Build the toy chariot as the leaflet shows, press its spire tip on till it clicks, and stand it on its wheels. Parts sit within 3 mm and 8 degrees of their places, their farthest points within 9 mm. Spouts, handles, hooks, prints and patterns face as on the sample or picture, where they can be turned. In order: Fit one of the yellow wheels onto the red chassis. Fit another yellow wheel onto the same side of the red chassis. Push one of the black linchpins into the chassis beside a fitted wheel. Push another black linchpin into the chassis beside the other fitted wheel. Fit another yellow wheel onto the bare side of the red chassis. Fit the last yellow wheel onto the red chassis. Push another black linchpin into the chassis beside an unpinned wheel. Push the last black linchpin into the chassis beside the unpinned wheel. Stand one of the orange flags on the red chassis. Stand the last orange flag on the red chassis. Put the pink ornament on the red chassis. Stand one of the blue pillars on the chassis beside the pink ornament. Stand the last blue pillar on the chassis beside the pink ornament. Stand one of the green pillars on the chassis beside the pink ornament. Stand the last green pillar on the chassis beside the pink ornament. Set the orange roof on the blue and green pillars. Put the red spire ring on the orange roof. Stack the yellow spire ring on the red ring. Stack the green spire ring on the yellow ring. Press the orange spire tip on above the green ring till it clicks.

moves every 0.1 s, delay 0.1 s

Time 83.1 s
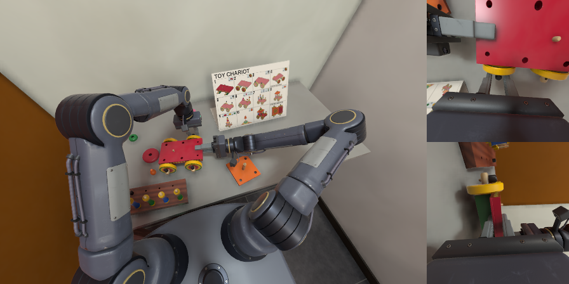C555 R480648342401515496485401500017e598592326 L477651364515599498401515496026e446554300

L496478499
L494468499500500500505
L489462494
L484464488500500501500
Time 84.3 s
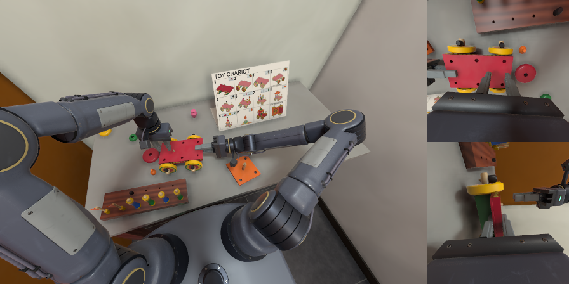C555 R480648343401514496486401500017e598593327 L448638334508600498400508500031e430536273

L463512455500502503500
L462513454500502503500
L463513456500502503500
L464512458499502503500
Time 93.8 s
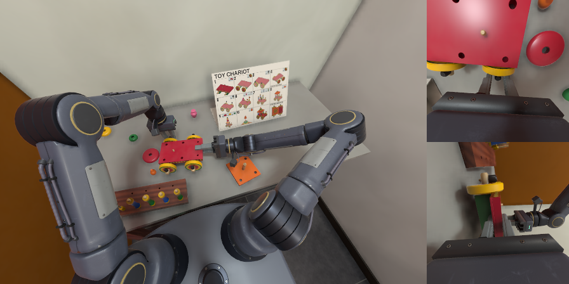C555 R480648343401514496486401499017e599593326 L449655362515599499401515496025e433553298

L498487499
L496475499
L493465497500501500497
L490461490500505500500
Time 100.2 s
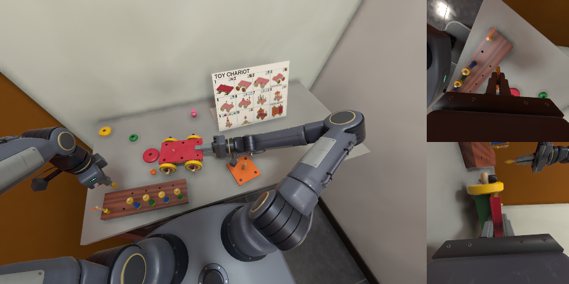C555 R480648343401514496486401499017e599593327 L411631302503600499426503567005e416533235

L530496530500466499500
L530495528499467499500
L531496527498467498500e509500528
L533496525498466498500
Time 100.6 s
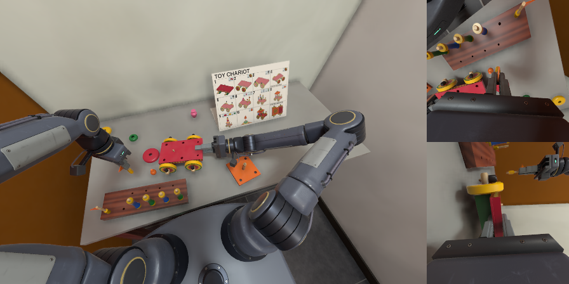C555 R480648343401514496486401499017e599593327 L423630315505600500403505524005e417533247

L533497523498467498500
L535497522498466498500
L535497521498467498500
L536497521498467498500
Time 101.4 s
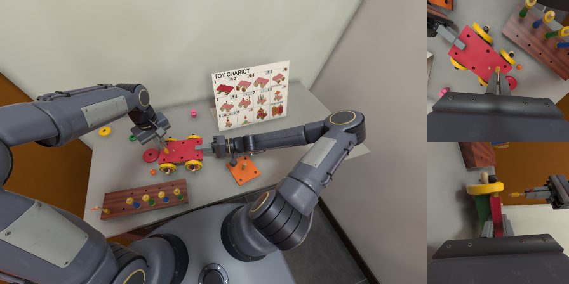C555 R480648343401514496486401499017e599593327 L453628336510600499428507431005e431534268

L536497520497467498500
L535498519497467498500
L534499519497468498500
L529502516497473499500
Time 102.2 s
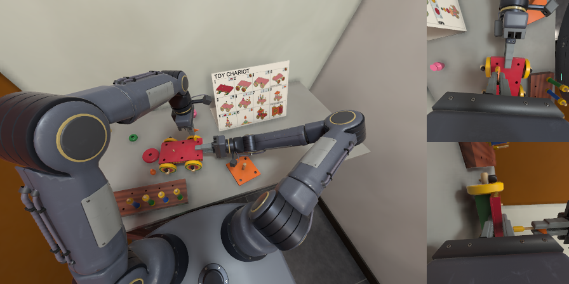C555 R480648342401514496486401499017e598593326 L479628351514599500501500400005e450540281

L500501499500499500500
hold
hold
L500499499
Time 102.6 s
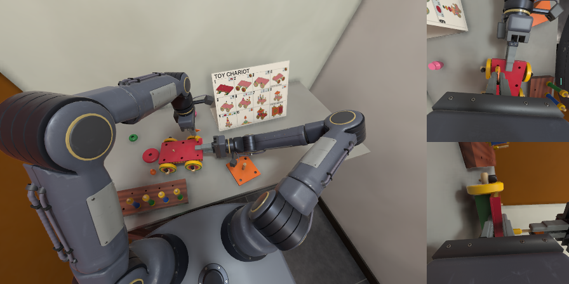C555 R480648342401514496486401499017e599593327 L480630351514599500504500400005e451540282

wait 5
L498499498
hold
hold
hold
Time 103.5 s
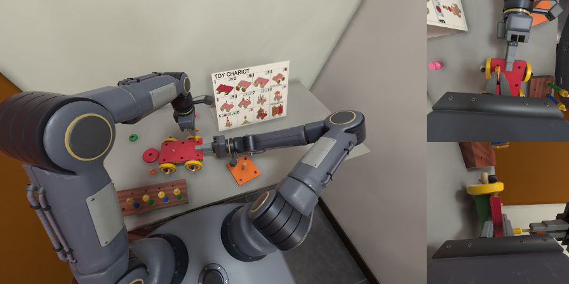C555 R480648342401514496486401499017e599593327 L480630351514599500504500400005e451540282

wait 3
L500500499
L501502499
L501504499
L501505499
L500504498
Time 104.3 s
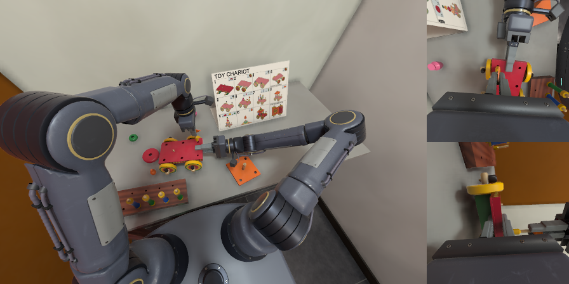C555 R480648342401514496486401499017e599593327 L480631351514599500504500400005e451540282

L500504498
L500504499
L500506499
L500506498
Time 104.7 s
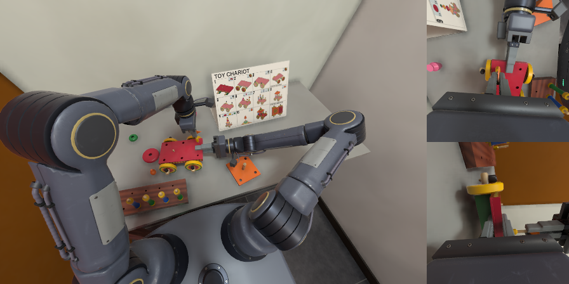C555 R480648343401514496486401500017e599593327 L481632351514599500504500400005e451541283

L500506498
L500507498
L500508498
L500506498
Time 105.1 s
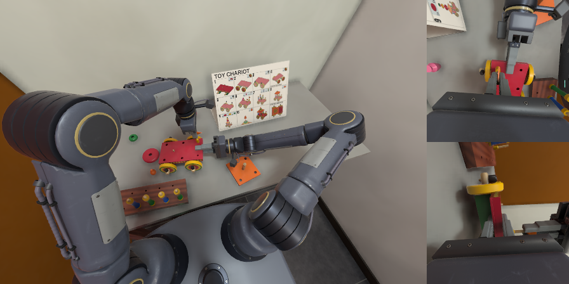C555 R480648343401514497486401500017e599594327 L481634351514599500504500400005e452541284

L500505498
hold
hold
L499502498500500501513
L499500498
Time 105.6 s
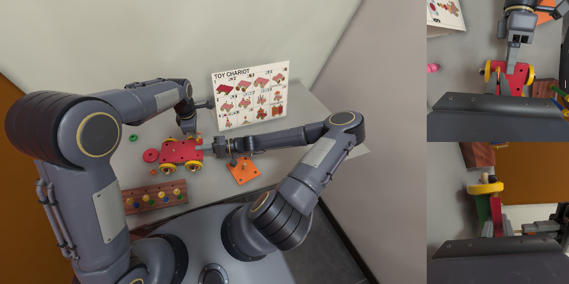C555 R480649343401513497487401500017e599594327 L481635351514599500504500400005e452541284

L499499499
R500498499500500501500 L500499499
hold
L499498499
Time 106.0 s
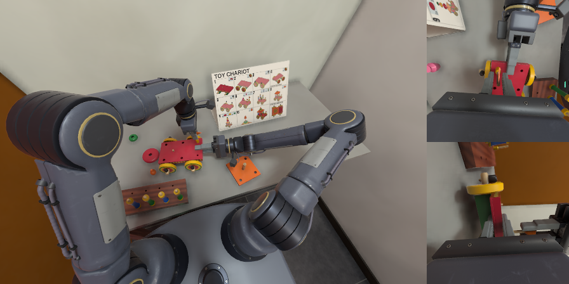C555 R480648342401514496486401500017e598593327 L481635351513599500504500400018e452541284

L498495499
L498490499
L496480497
L492472495501499499505
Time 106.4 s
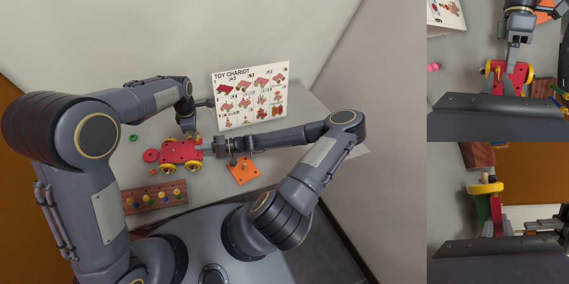C555 R480648342401514496486401500017e598593326 L481632351513599500504500400018e452541283

L484469488
R499498499 L476470480500499499500
L467475471500499499500
L460482465500498498500
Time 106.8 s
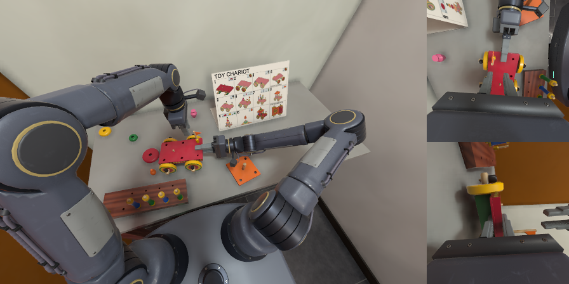C555 R480648342401514496486401500017e598593327 L473619345515599501505501400023e446536275

L456488460500497498500
L455492459500497498500
L456497459500498498500
L456501459500498498500
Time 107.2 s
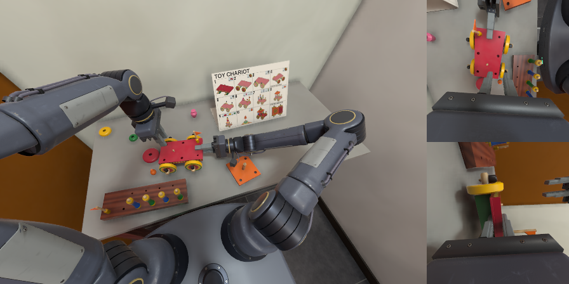C555 R480648343401514496486401500017e598593327 L455615329518598503509501400023e432531257

L455504458500498498500
L456507459499498499500
L456511459499497499500
L456514460500497498500
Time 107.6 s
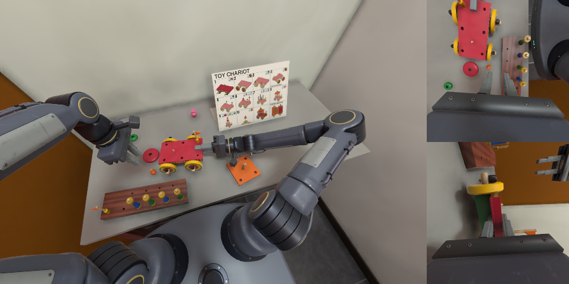C555 R480648343401514496486401500017e599593327 L435617312520598503512501401023e421531239

L458516461500498498500
L458520461500498499500
L460523462500497499500
L461525464500497499500
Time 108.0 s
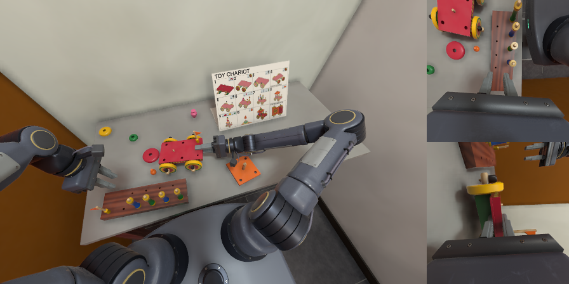C555 R480648343401514496486401500017e599593327 L419624297523597504516501401023e416534224

L467524469500498499500
L473522475500499499500
L483516484
L490511490
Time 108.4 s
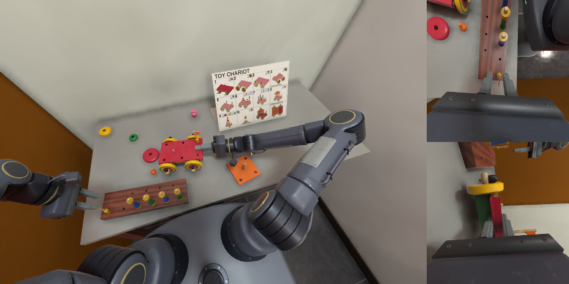C555 R480648343401514496486401500017e599593327 L405635284526596506519501402023e416535221

L496506496
hold
L500500499500499500500
hold
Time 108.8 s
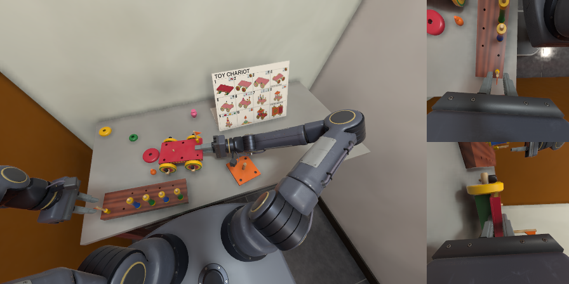C555 R480648343401514496486401500017e599593327 L402638282525597505519501402023e417534223

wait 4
L501499500
hold
hold
hold
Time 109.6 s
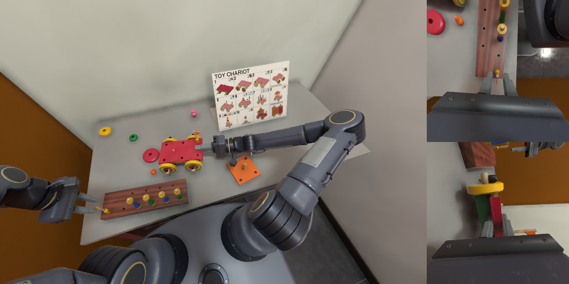C555 R480648343401514496486401500017e599593327 L403638282526597506520500402023e417534223

L501503499
L501506500
L500511499
L500516499499500500500
L501517499
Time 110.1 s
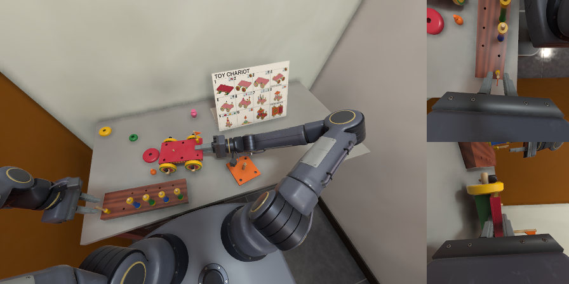C555 R480648343401514496486401500017e599593327 L403641282525597506520500402023e417533227

L500515500
L500511499
L500506499
hold
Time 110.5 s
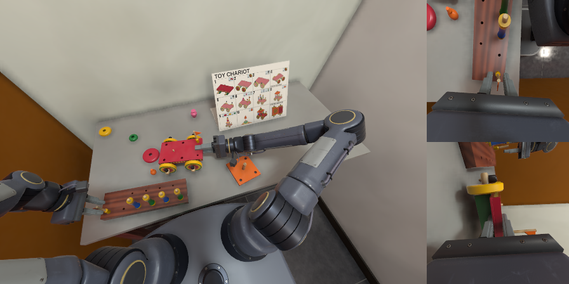C555 R480648343401514496486401500017e599593327 L403647282526597505520499402023e417532236

hold
L500500499500501500476
hold
hold
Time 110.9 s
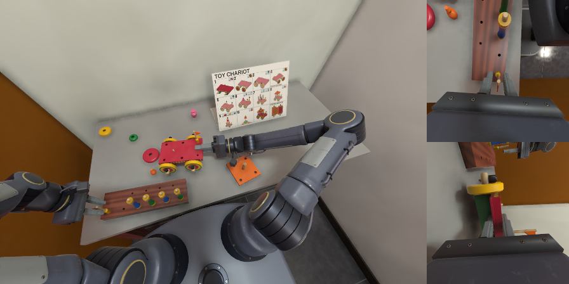C555 R480648343401514496486401500017e599593327 L403648282526597505519500402023e417532237

L501499499
hold
hold
hold
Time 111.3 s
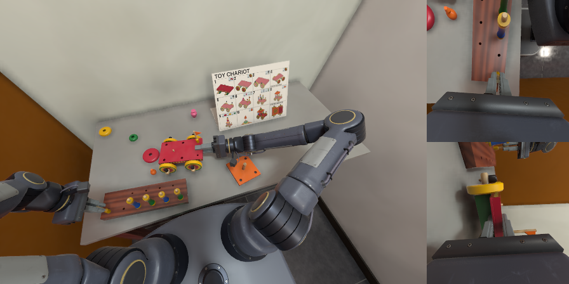C555 R480648343401514496486401500017e599593327 L403648282526597504519499402006e417532237

hold
L500495499
L500490499
L500483499501500500500
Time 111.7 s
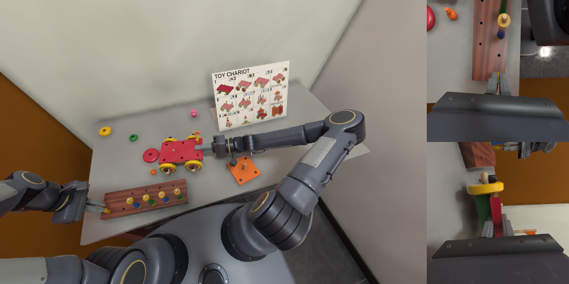C555 R480648343401514496486401500017e599593327 L403647282526597504519499402005e417532236

L502477500501501500500
L506475503501506501500
L510477506502512502500e495507474
L516483510504520503500e494506484
